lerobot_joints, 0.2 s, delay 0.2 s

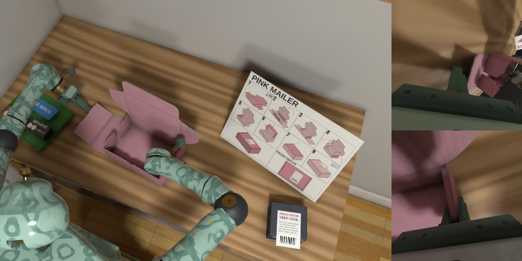R joints 98 27 -107 107 82 -88 120, 529 -99 844, 41 -4 -91, -9 -100 0, 9. L joints 60 37 -28 53 126 -117 33, 587 317 841, 1 -66 -75, -10 -75 66, 0. Torso joints 265. Base. Camera 107 -379 2100, 41 19 -89, 42 -91 0
{"right_j1.pos": 97.7, "right_j2.pos": 26.9, "right_j3.pos": -107.1, "right_j4.pos": 107.0, "right_j5.pos": 81.9, "right_j6.pos": -87.6, "right_j7.pos": 120.1, "right_grip.pos": 8, "left_j1.pos": 60.4, "left_j2.pos": 36.8, "left_j3.pos": -28.5, "left_j4.pos": 52.7, "left_j5.pos": 125.6, "left_j6.pos": -116.7, "left_j7.pos": 33.5, "left_grip.pos": 0, "t1.pos": 265.1, "forward.pos": 0.0, "left.pos": 0.0, "turn_left.pos": 0.0}

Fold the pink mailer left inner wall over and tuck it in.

{"right_j1.pos": 96.3, "right_j2.pos": 26.7, "right_j3.pos": -107.6, "right_j4.pos": 106.0, "right_j5.pos": 80.1, "right_j6.pos": -86.6, "right_j7.pos": 119.9, "right_grip.pos": 4, "left_j1.pos": 63.0, "left_j2.pos": 34.4, "left_j3.pos": -28.0, "left_j4.pos": 49.8, "left_j5.pos": 134.8, "left_j6.pos": -121.1, "left_j7.pos": 36.2, "left_grip.pos": 0, "t1.pos": 264.3, "forward.pos": 0.0, "left.pos": 0.0, "turn_left.pos": 0.0}
